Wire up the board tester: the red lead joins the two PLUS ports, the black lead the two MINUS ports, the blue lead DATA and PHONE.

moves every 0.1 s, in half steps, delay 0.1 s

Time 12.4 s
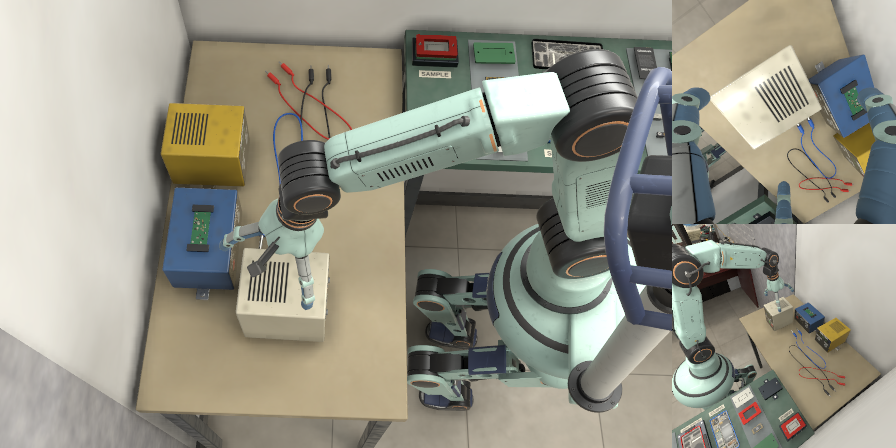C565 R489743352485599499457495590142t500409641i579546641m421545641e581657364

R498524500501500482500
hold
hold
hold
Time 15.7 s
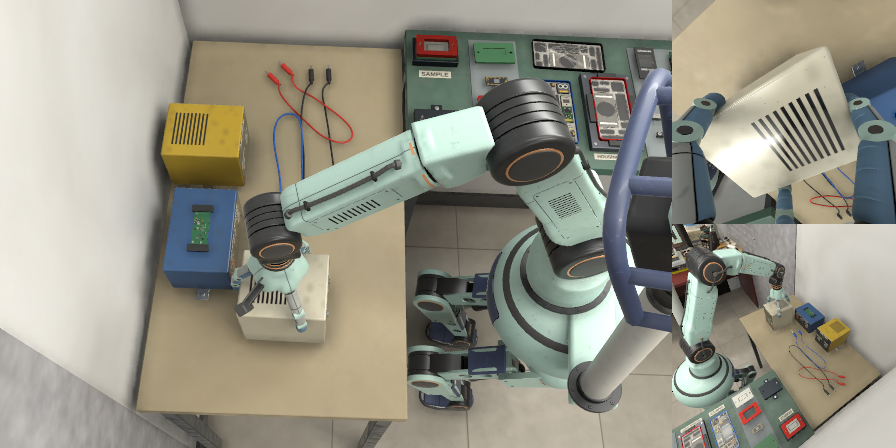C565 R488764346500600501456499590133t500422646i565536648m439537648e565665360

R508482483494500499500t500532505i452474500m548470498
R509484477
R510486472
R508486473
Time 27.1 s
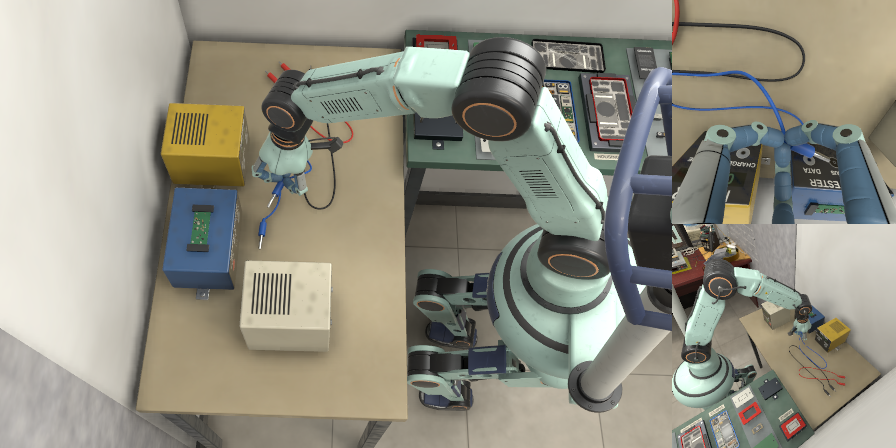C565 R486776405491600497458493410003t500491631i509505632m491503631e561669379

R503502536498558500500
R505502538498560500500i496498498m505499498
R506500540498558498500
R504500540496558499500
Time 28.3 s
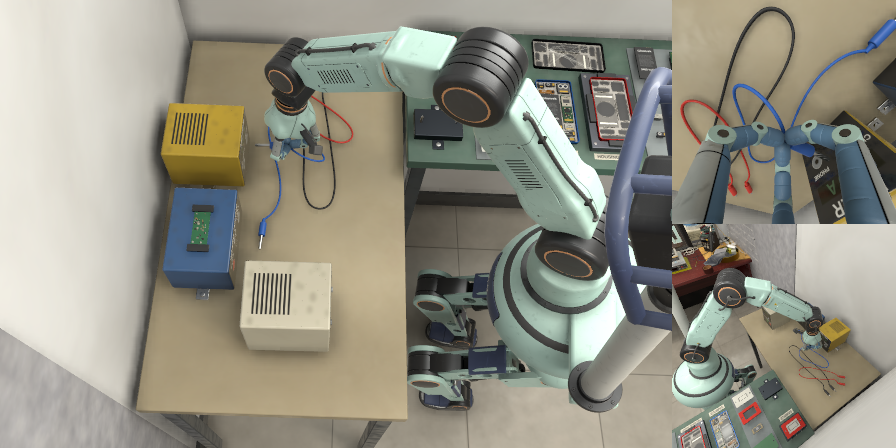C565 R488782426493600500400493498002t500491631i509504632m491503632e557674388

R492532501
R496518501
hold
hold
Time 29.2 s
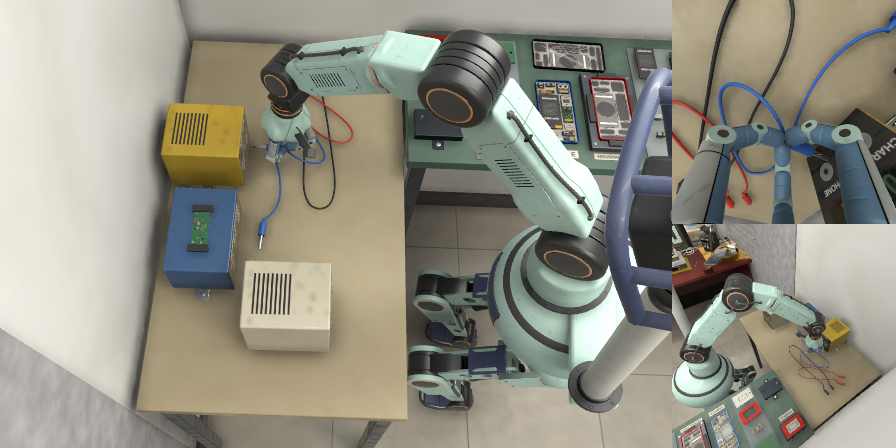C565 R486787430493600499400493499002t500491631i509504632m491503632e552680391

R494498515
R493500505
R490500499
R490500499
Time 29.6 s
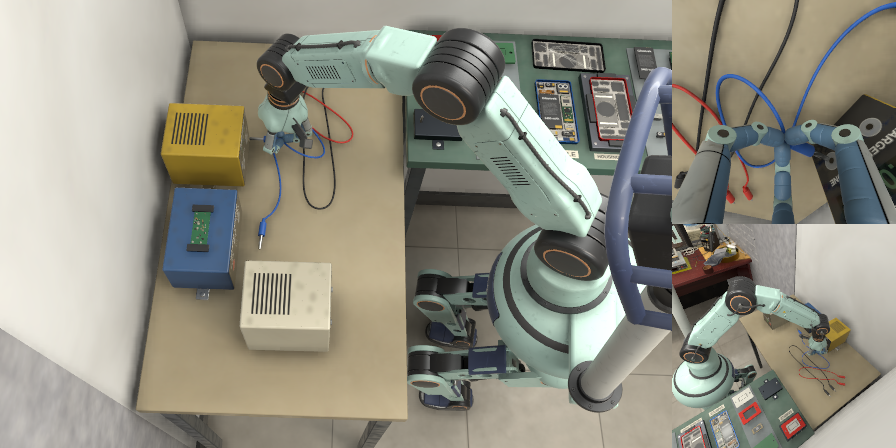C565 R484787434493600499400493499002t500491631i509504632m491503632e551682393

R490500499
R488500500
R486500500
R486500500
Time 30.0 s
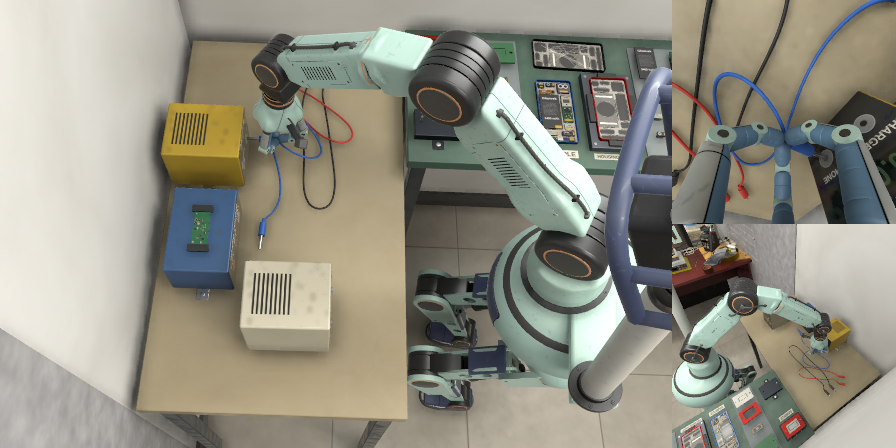C565 R481787434493600500400493499002t500491631i509504632m491503632e550683393

R492500501
hold
R498500500i495498497
hold
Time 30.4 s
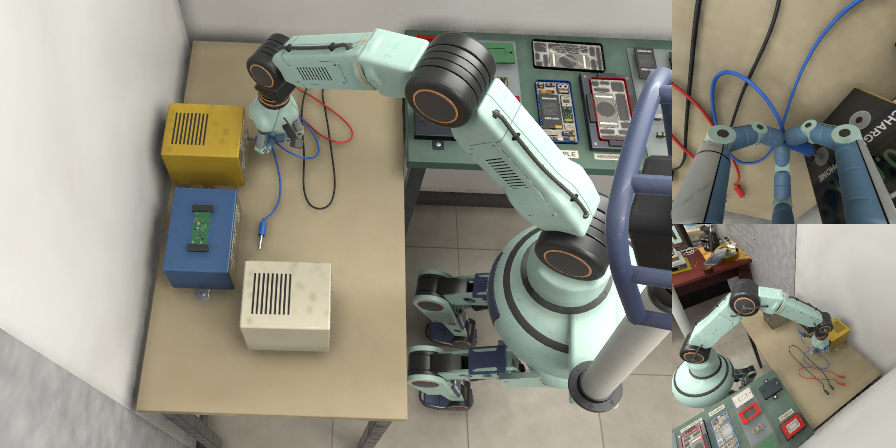C565 R480787434493600499400493499002t500491631i509504632m491502632e549684394

hold
R490500499
R484500500
R480500501
R478500501
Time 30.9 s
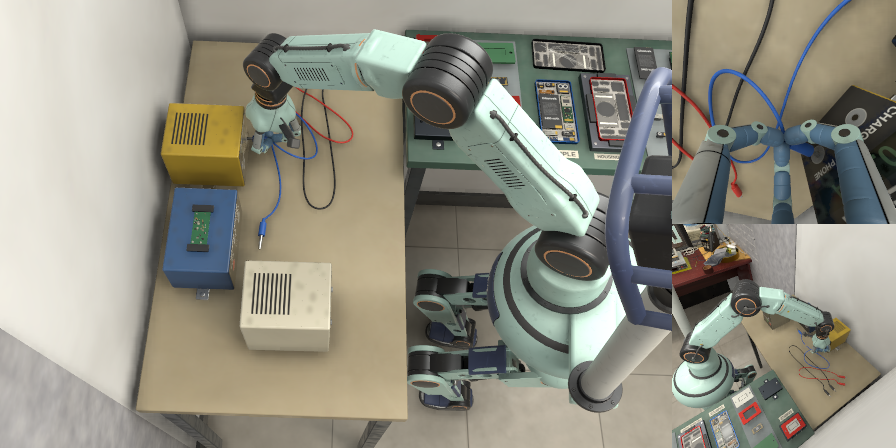C565 R478787434493600499400493499002t500491632i509503632m491502632e548685394

R478498499
R476498499
R474498500t500504498m506501497
R474498500t500505498i493499496m507501496
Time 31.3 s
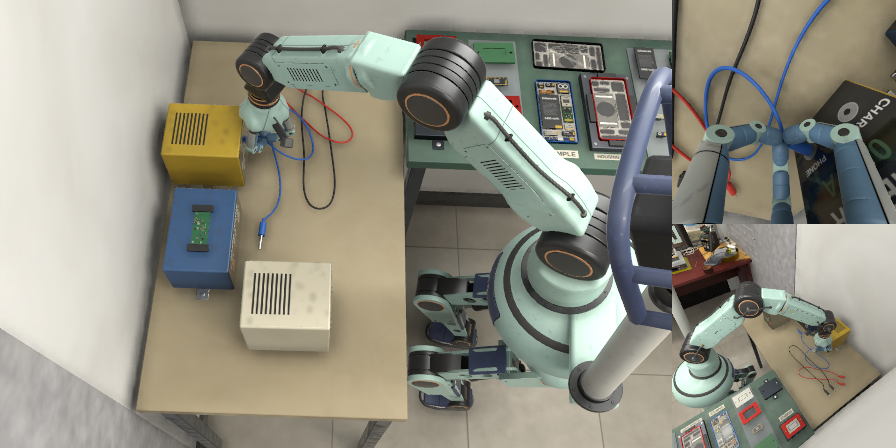C565 R475787434493600499400493499003t500489632i509502632m491501632e546687394

R480498501t500506497m508501496
Ri492500495
R494500501t500508496i491500494m509501495
R506500499t500509496m510501494
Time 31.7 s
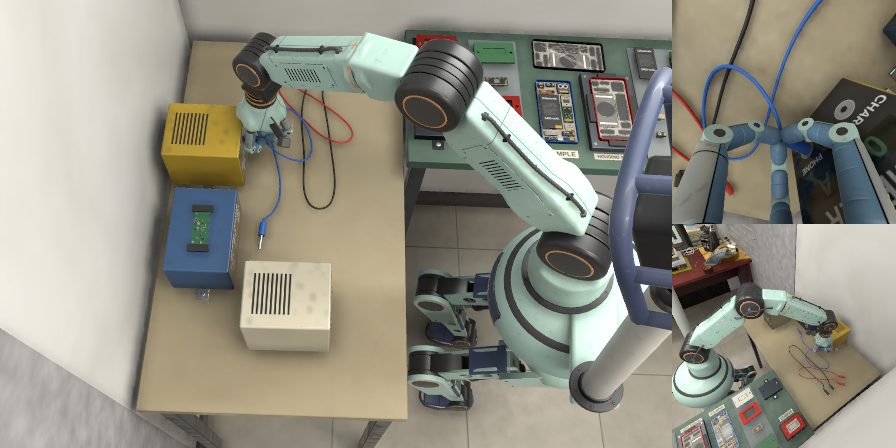C565 R474787434493600499400493499004t500488633i509500632m491498632e545689395

R512500498i490499494
R512500500
R510500499t500504498i494499497m506500497
hold
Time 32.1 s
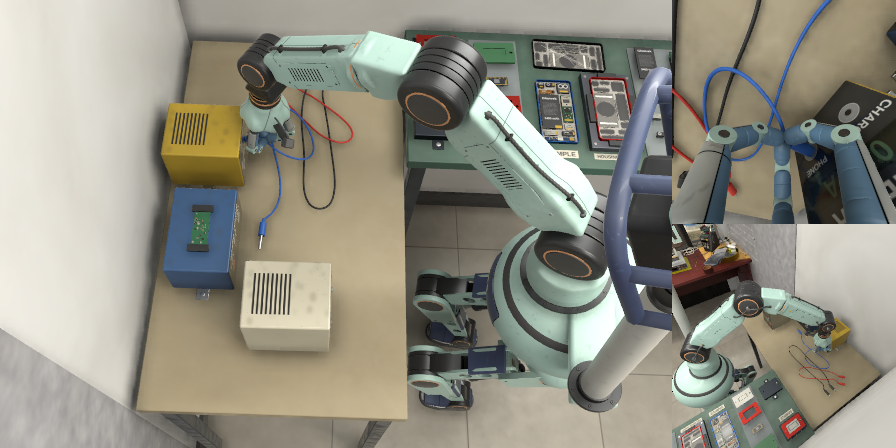C565 R476787434493600500400493499001t500492632i509504632m492502633e547686394

hold
Ri494497496
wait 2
R500500500t500498499i497498497m503499497
R496500501t500492501i503502499m496503499
R496500501t500488501i508505499m491506499
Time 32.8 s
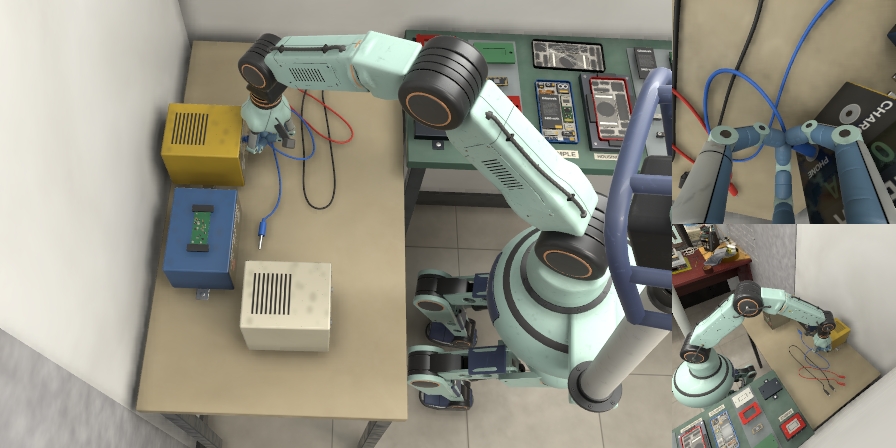C565 R476787434493600500400493499001t500493632i509505633m492503633e547686394

Rt500489501i508506500m491507500
Ri507505500m492506500
Rt500498500i503502500m497503500
R502496500i501500500m499501500
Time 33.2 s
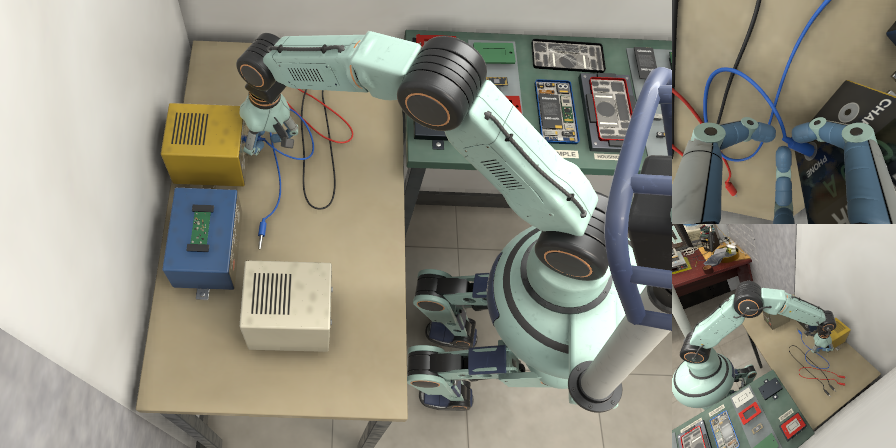C565 R475787434493600499400493499022t500481632i517510632m483509632e547687394

R508478499m501500500
R514460496502498500500
R519452489505492507500
R520458483510486515500
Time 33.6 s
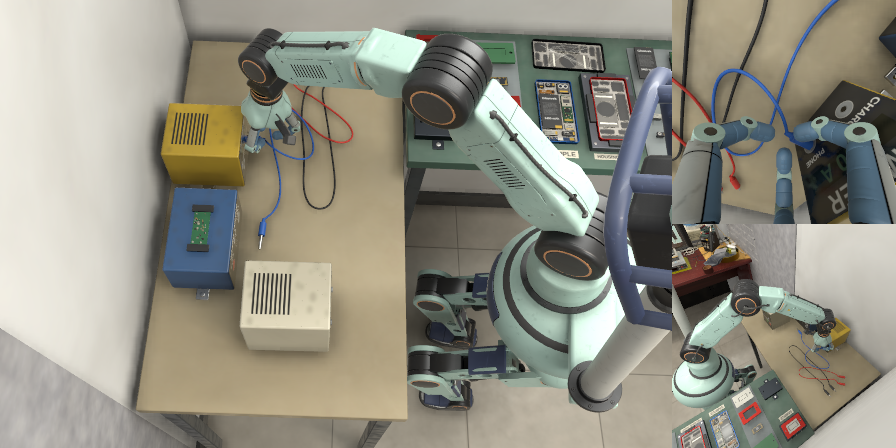C565 R477782434493600500400493499024t500480632i518510632m483510632e549684393

R518468481517484522500
R513484480524484529500
R510492474529480536500
R512496470534474540500
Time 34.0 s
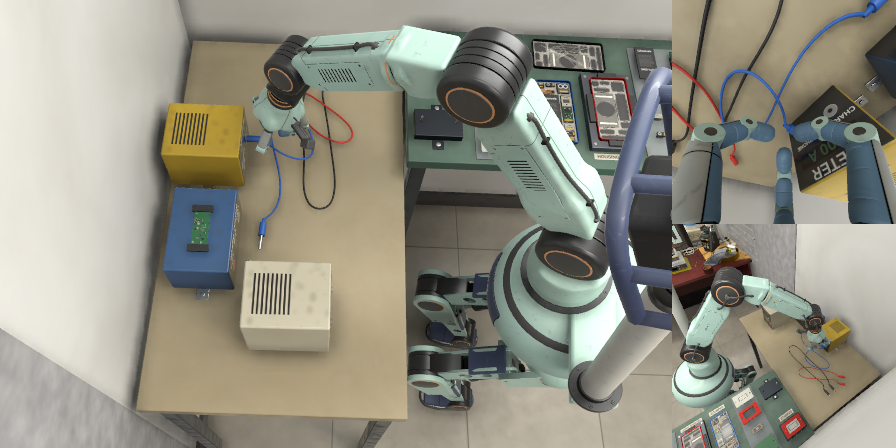C565 R480776430476597511403478486024t500480632i518510632m483510632e559672385

R513498466538472539500
R515498462539468535500
R515498451540462527500
R515496447541458516500
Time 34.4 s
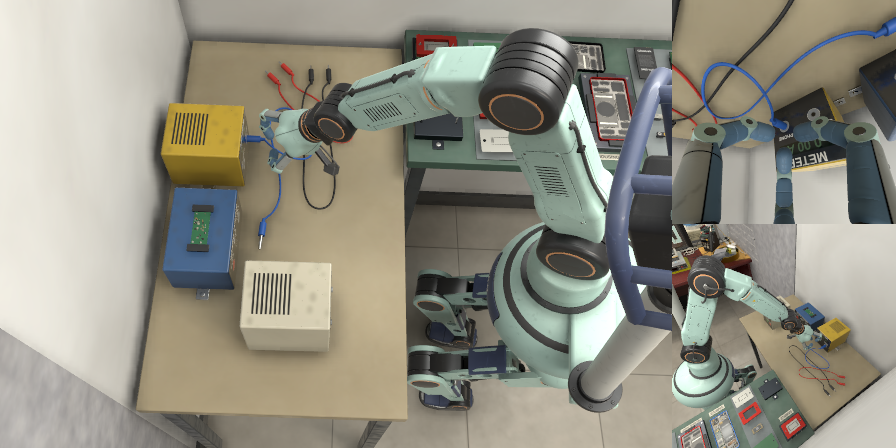C565 R482775423447580528419461457024t500480632i518510632m483510632e570664377

R508496440537454505500
R499494437533450491500
R487496439527450478500
R478494445518452469500
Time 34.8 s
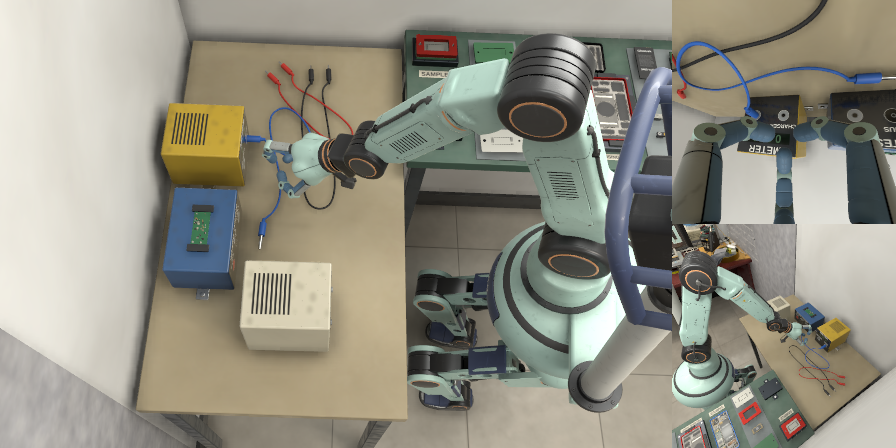C565 R484774411434570528441476423024t500480632i518510632m483510632e573661373

R475494453510458458500
R476494461505464451500
R479496465496468446500
R482496470492472445500
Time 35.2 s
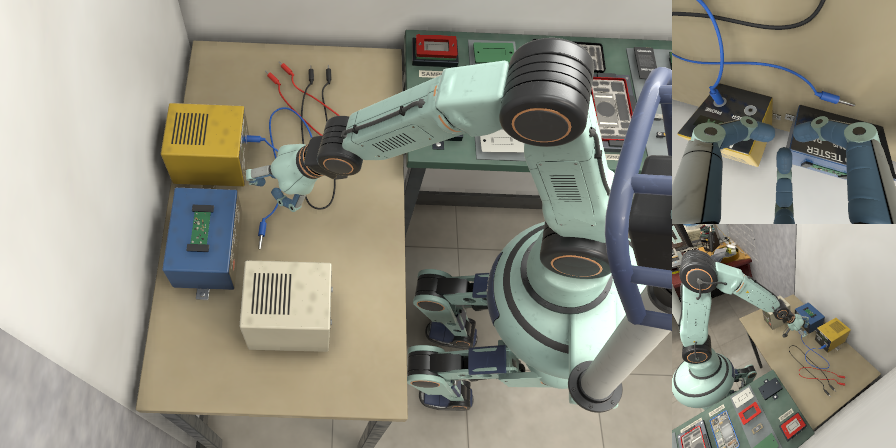C565 R479773400450585516465497406024t500480632i518510632m483510632e572662372

R484496476493476449500
R489498481493480454500
R492500485492482459500
R492500487493486465500
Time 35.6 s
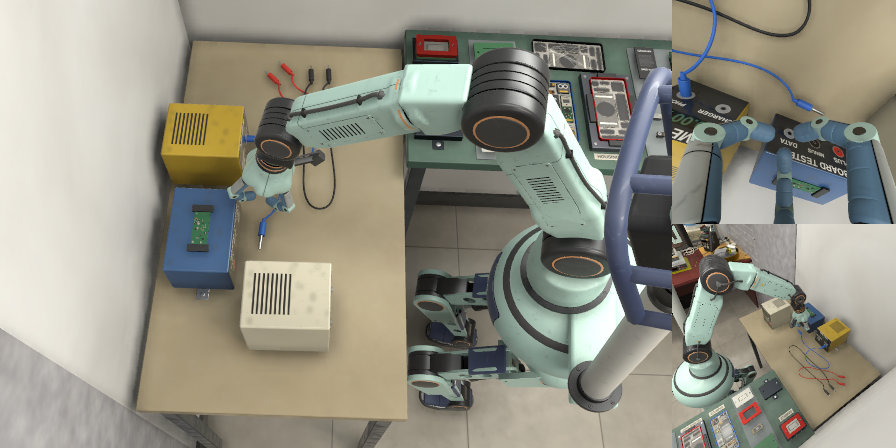C565 R476772394483598504484501401024t500480632i518510632m483510632e560668374

R495500493495492479500
hold
hold
hold
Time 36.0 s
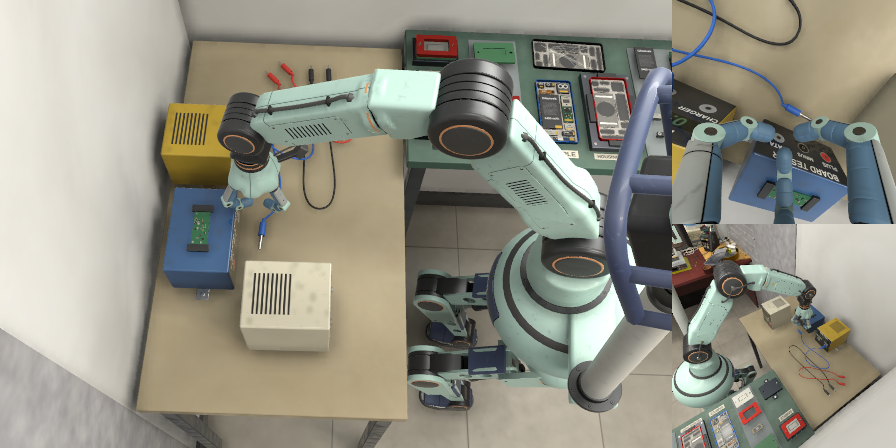C565 R476772392500600499491499400024t500480632i518510632m483510632e553674375

R500506500503488504500t500493500i505503500m494503500
R502512500503474508500t500489500i509506500m490505500
R502514500501466510500t500490500
R502518502501464510500
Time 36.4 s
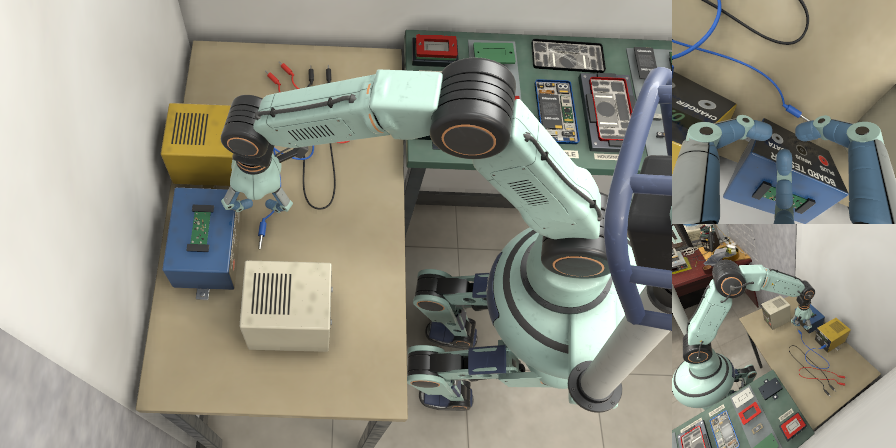C565 R476774392498600501500501400033t500475633i521512632m479512632e554674375

R502528502503464510500
R502540500503464510500
R502556500503470508500
R500566500503476506500
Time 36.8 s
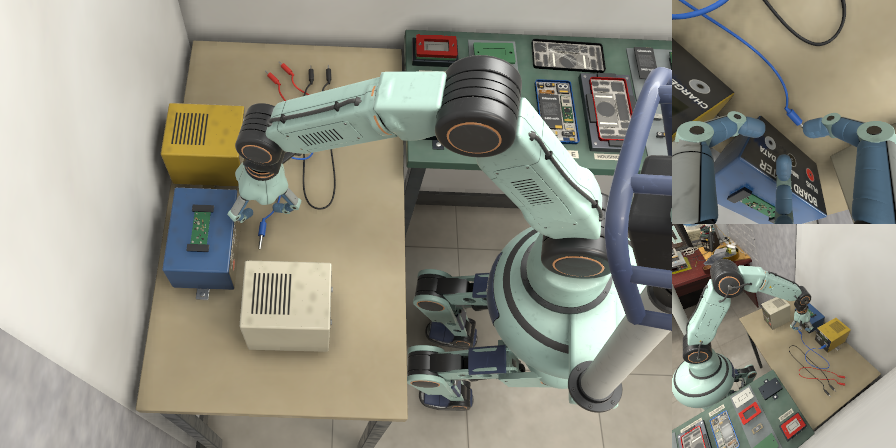C565 R476780392490600501527503404046t500469633i526516632m473515632e555673375

R500562500503484504500
R498550500503492504500
R498536498
R498526498
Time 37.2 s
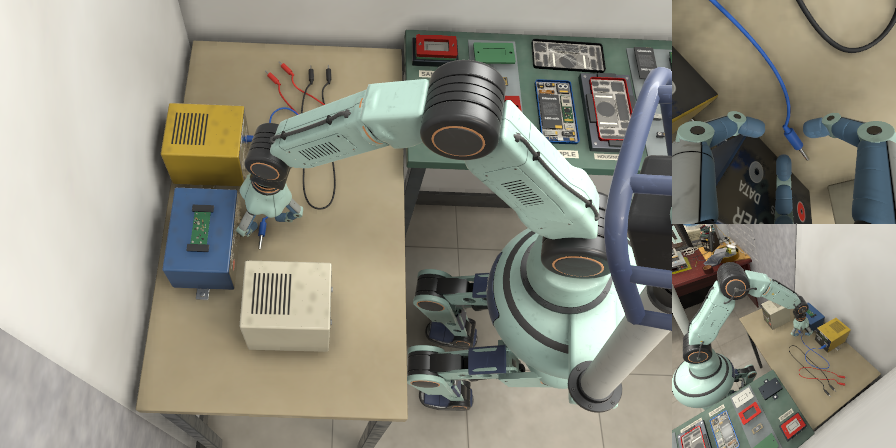C565 R476793393487599501539506408046t500469633i527516632m473515632e550677376

R498516500
R500508502500500500500t500503500i498498500m502499500
R502506502499500494500t500501500i498498499m503499499
R502504500499500490500t500503500i497498500m504498500
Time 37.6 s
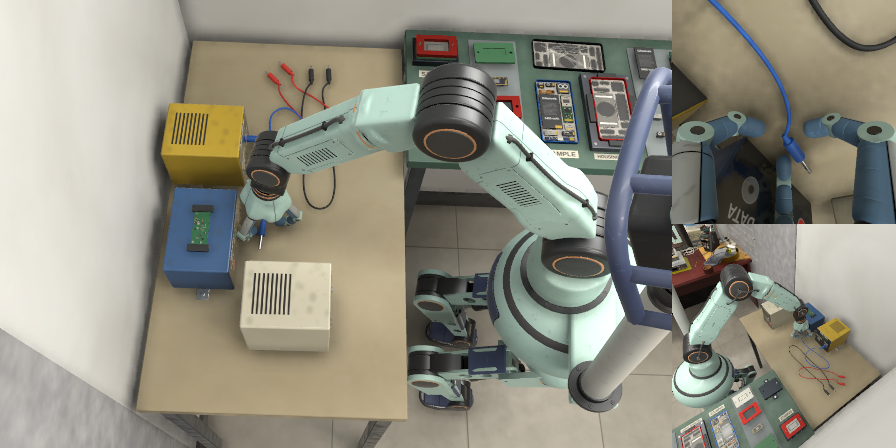C565 R475796393486599501539507408045t500470633i526516632m473515632e548679376

R500504500499502490500i499499500m501499500
R500502500499504494500t500505499i496498499m503498499
R502502500499504494500t500507497i493496497m506496497
R504500499499504492500t500505498i494497498
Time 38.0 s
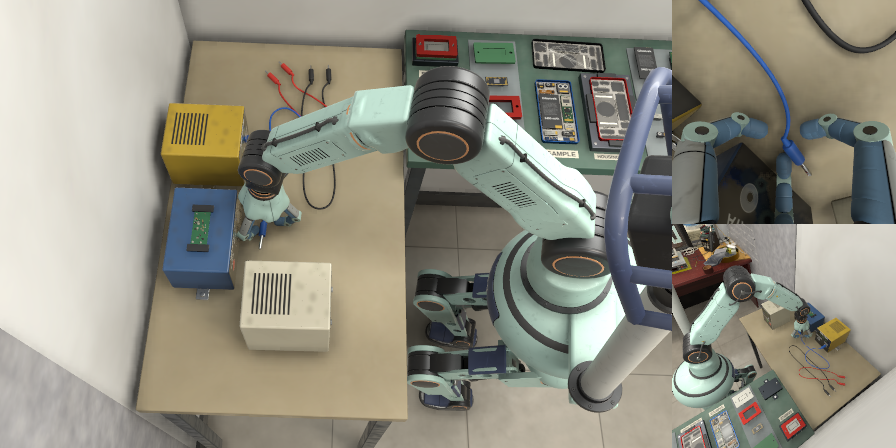C565 R476797393493600501539503408038t500473632i524513632m476514632e546681377

R504500499499504492500t500505498i494497497m506496497
R502500500501506492500t500500502i499500503m501500503
R502500500501508494500t500501502i499499503m501500503
R502500500500508498500t500502502i499499503m501500503
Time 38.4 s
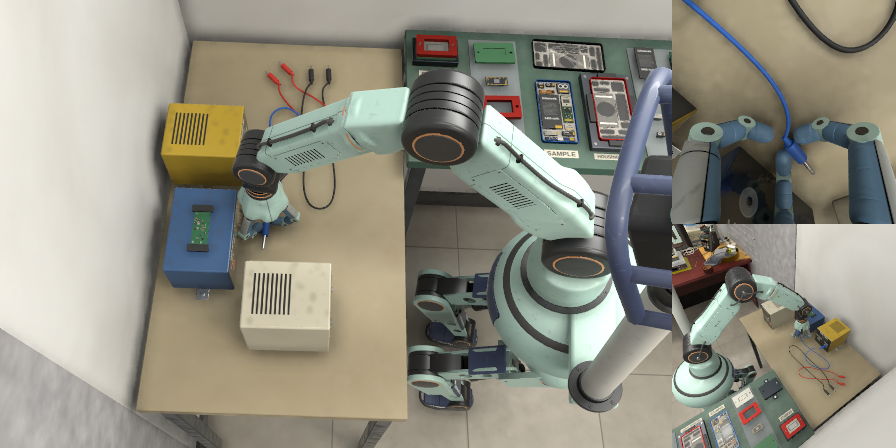C565 R477797392499600500535501406024t500479630i517510629m483510629e545682377

R502500500498506500500t500504501i497498501m503498501
R502500500500504500500t500509500i492495500m508495500
R500500500500504500500t500501500i498499499m502499499
R500500500500504500500t500503498i495497497m505497497
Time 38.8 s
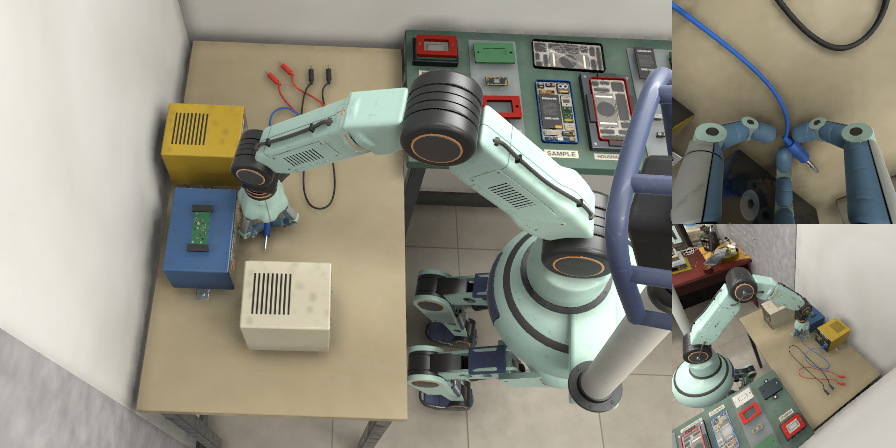C565 R477797392500600500531500405018t500483632i515508633m485509633e545682377

Rt500503497i493497495m507497495
R500500500500502500500t500503498i494497496m506497496
R500498500t500502498i494497496m506497496
Rt500502499i493498496m507498496
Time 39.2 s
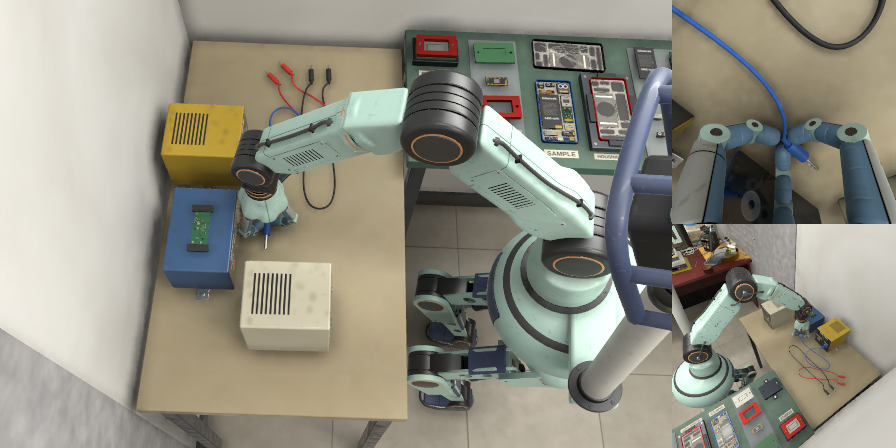C565 R477797392500600500529500404011t500487630i513505631m487506631e545683377

hold
Rt500503500i492498497m508498497
hold
Rt500503499i492498496
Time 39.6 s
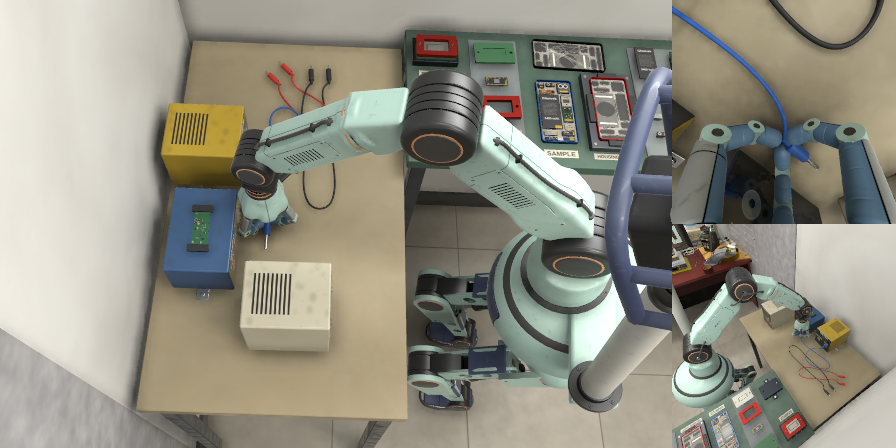C565 R477797392500600500528500404008t500489629i512504630m488505630e545682377

R500498500t500503499i491497496m509497496
R500494500i491497495m509497495
R502488500t500503499
R506484499t500502500i493498497m505499498
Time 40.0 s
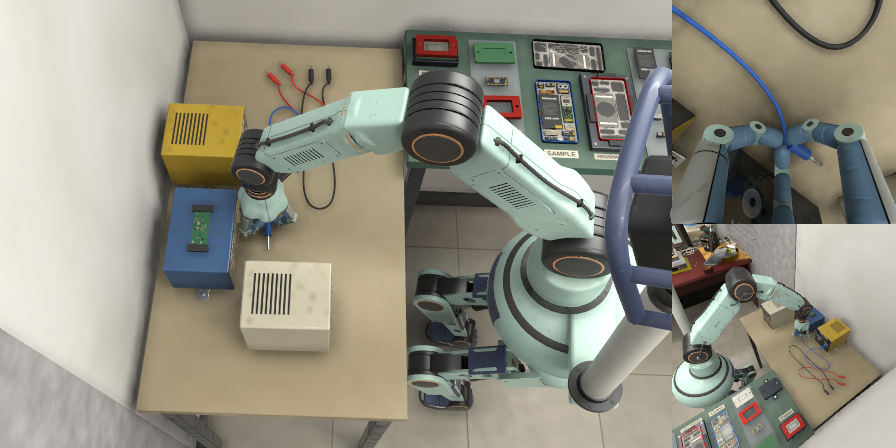C565 R477797392500600500528500404003t500491629i510504631m491503630e545682377

R510480499t500500501i496499498m503501500
R514474500i496499499m502502501
R516470500m502501500
R518470499
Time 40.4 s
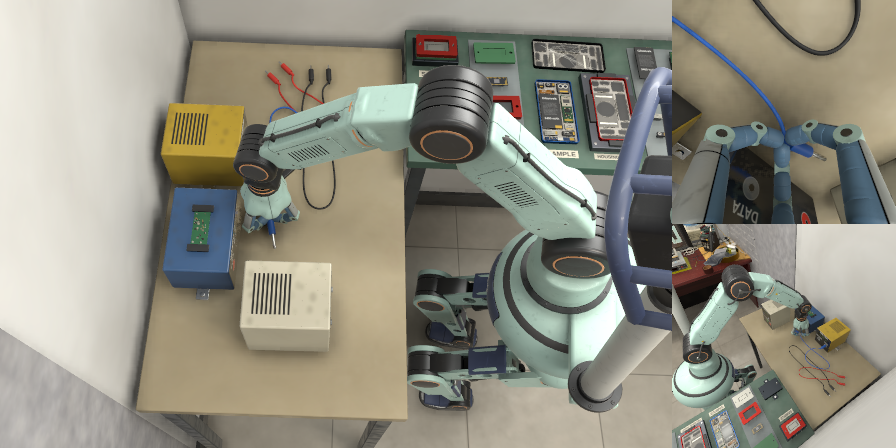C565 R479792392500600500528500404003t500491630i510505632m491502630e548679376

R518472497m503501499
R510482499
R504494499
hold
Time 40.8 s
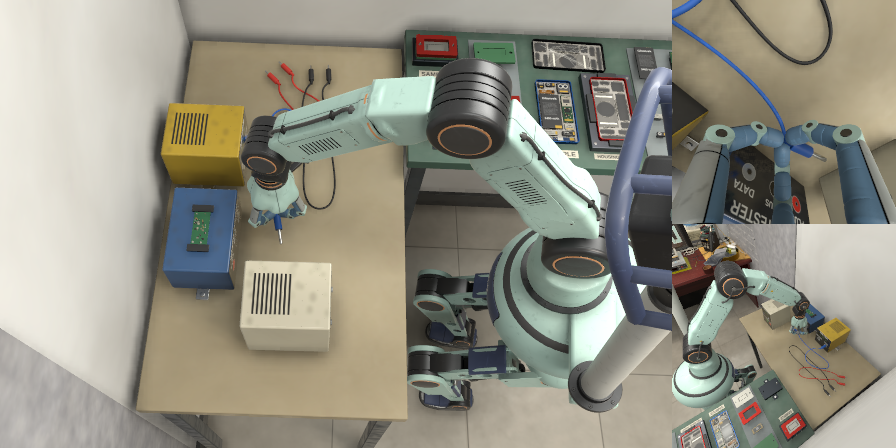C565 R483786392499600500528500404003t500491630i510505632m491503631e552675375

hold
R500500498500514500500
R501500494498532502500
R503502492498540502500
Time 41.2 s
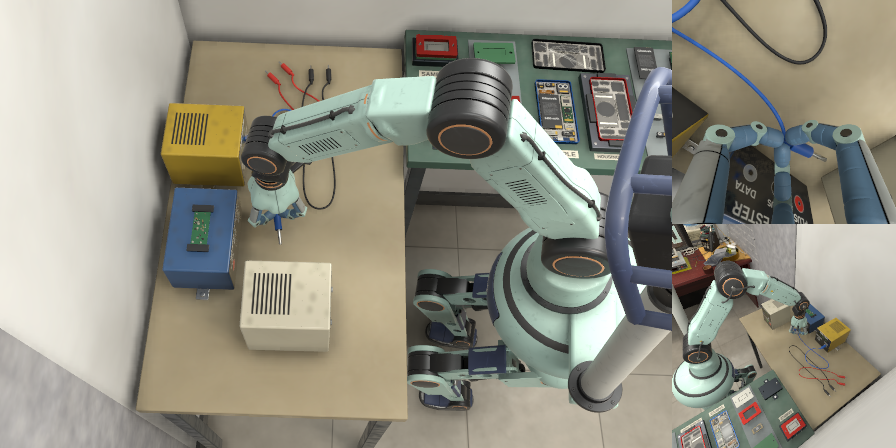C565 R483786392499600500521500402003t500491630i510505632m491503631e552675375

R503502492498546502500
R501500490499552504500
R503500490497558505500t500501500i495498497
R504500487497560505500
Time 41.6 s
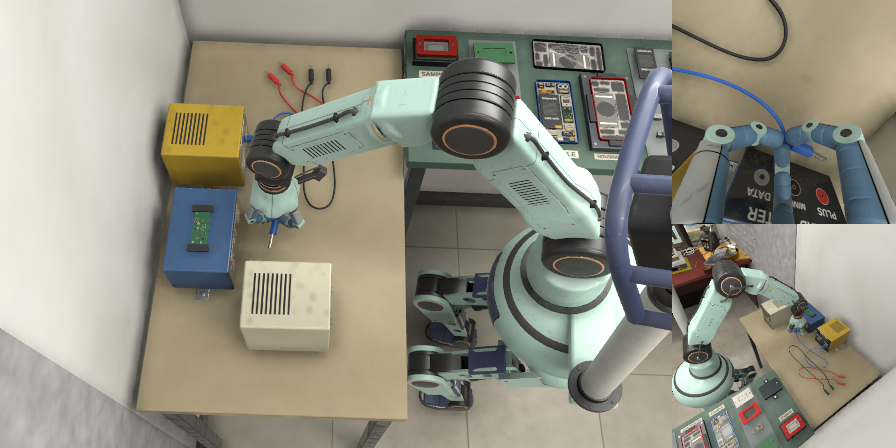C565 R483787389497600499485499401003t500491630i510505632m491503631e553674374

R503500490497560505500t500502500i494497497m504500498
R502502488497562505500t500502499i493497496m506499497
R502502488496562503500t500503499i492496495
R502500488494560503500t500504498i491495494m508498496
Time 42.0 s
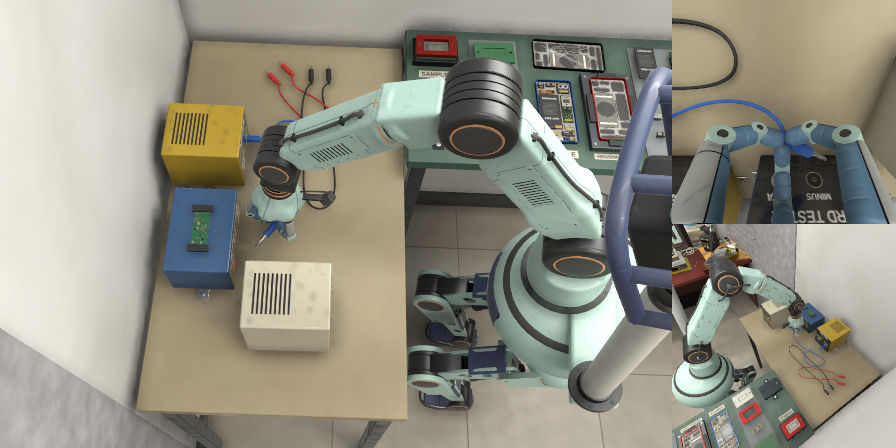C565 R484787387493600499442495419002t500491631i509505633m491503631e555672373

R503500490495560505500i490495493m508498495
R503500490495560505500t500504497m509497495
R503502490492560503500
R503502490492556503500
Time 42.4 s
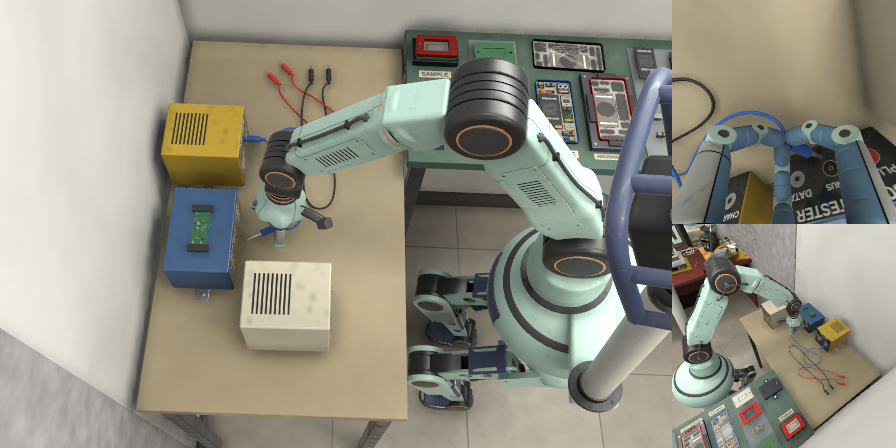C565 R484787384490599499412490453001t500492631i509505632m492502631e557671372

R503500492494548503500
R503500492496542503500t500505498
R501500492496534503500
R499500496498522500500i490494493
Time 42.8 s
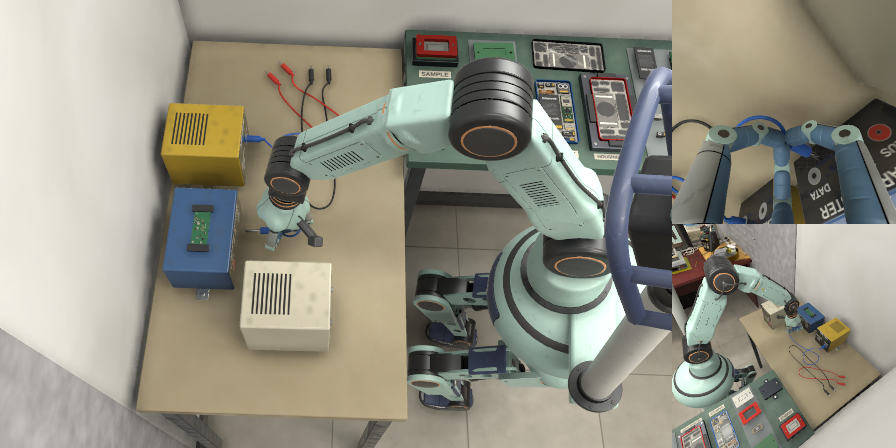C565 R485787382487599499402487487001t500492631i509505633m492502631e558670372

hold
R500500500500500500500m509497494
Rt500505497
R500500502i489494492
R496500517499496504500
R492500529499492508500
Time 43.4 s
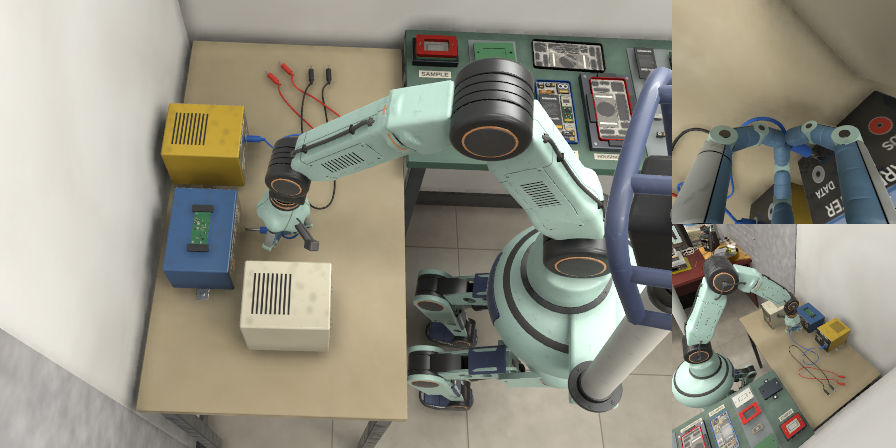C565 R485787382487599499401487493001t500493631i508505633m492502632e558670371

R495500533499492508500
R496500527499492506500
R494500517
R493500505
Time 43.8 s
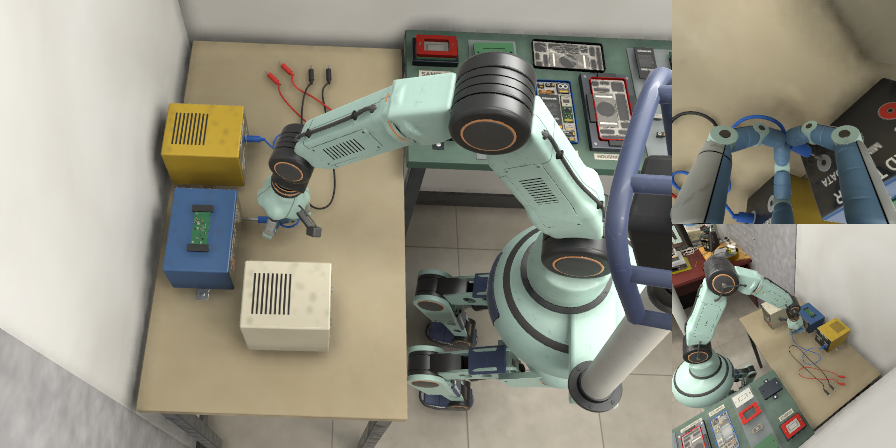C565 R483787388482598497402482488001t500493631i508505633m492502632e558670374

R490500499
R490500499
R490500499
R488500500
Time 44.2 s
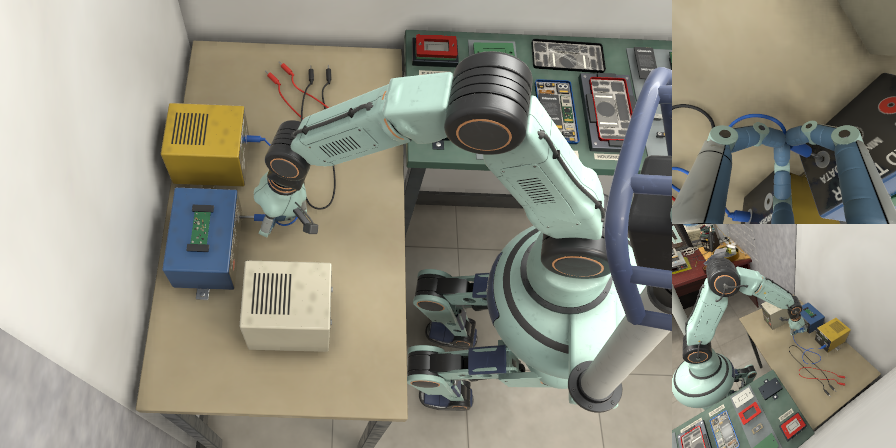C565 R481787389482598497403482487001t500493631i508505633m492502632e557671374

R486500500
R486500500
R492500499
hold
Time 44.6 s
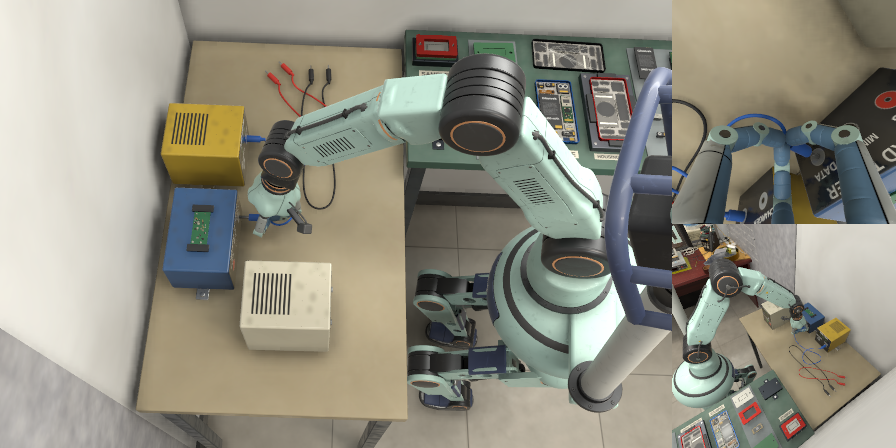C565 R478788389482598497403482487001t500493631i508505633m492502632e556672375

hold
R490500501500504500500
R482500501500510500500
R478498499500512500500
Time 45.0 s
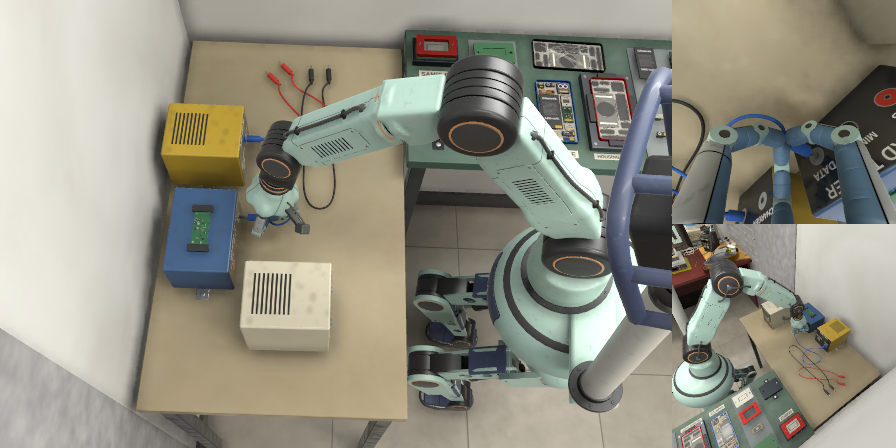C565 R477787389482598498402482489001t500493631i508505633m492502632e555672375

R478500499500512500500
R476498501500510502500
R472498502
R470500502
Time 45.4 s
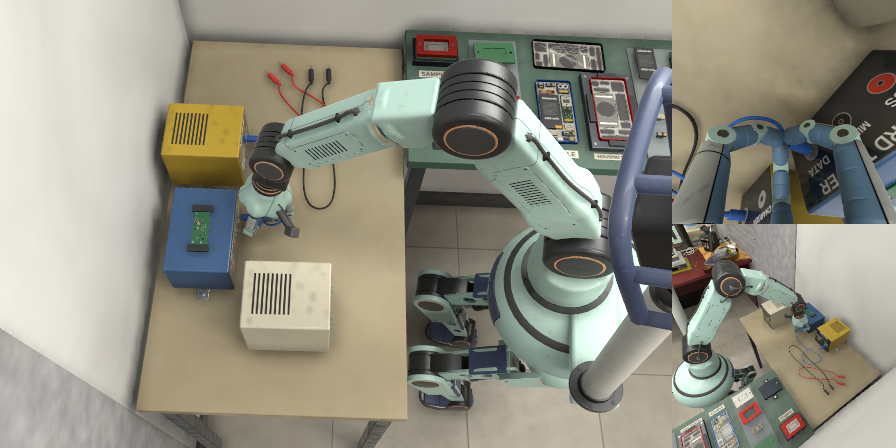C565 R474787389482598499402482496001t500491631i508503633m492500632e553674374

R472498502
R478498501500502502500
R482498501
R494500501
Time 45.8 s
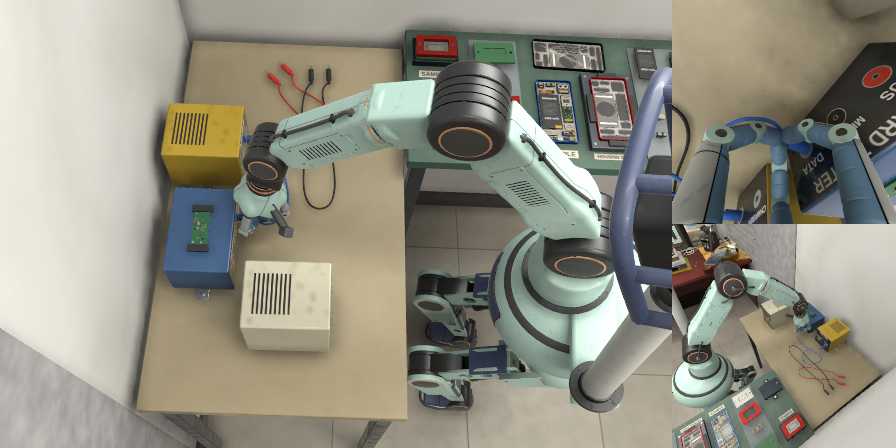C565 R472787389482598499402482497002t500489632i509501632m492498631e552675375

R504500501
R510500501
R512500500
R510500501i489495493m509498494
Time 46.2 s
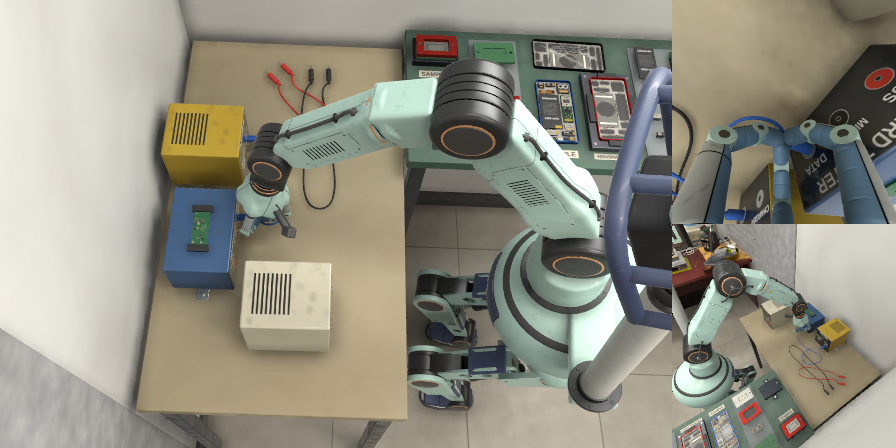C565 R474787389481598499402481497000t500493632i508504633m492501632e553674374

Rt500504497i491495494m508498495
Rt500502498i493496496m505500497
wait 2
R502500500t500498499i497498497m502502498
R496500501t500492500i503502499m495505500
Rt500488501i508505500m491508501
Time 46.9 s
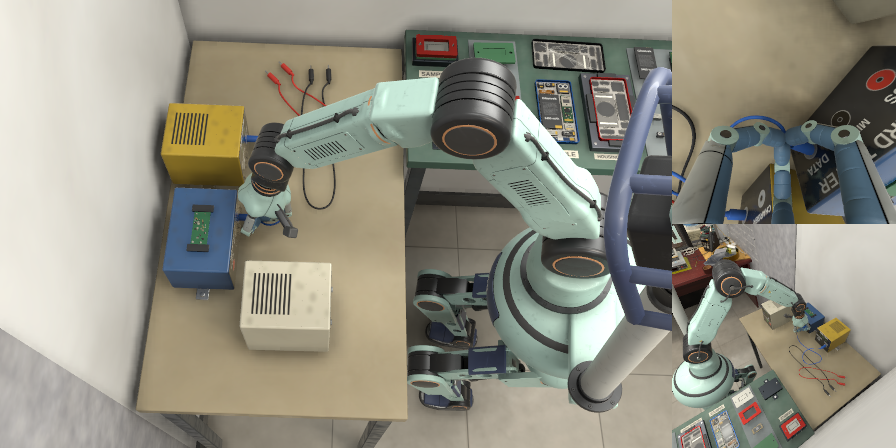C565 R474787389481598499402481497001t500493632i509505633m492502632e553674374

R498500500t500489501i509505500m491508501
Ri508505501m492506501
Rt500498500i503502500m497502500
R502496500
